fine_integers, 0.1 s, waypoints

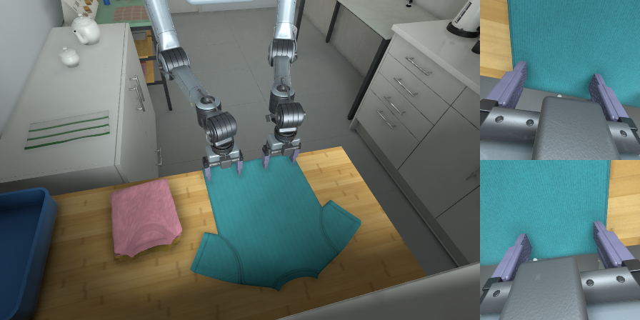R 558 -99 899, 1 0 -100, 5 -100 0, 94. L 550 100 899, 0 0 -100, 5 -100 0, 94. Base. Camera 1071 -186 1600, -61 17 -77, 23 97 3
55837,-9925,89947,-31367,-722,-158,9398,54966,9974,89946,31386,737,70,9399,0,0,0

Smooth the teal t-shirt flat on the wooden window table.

55534,-9988,90447,-31431,-716,70,9400,54674,10009,89896,31401,732,-10,9400,12,20,-2
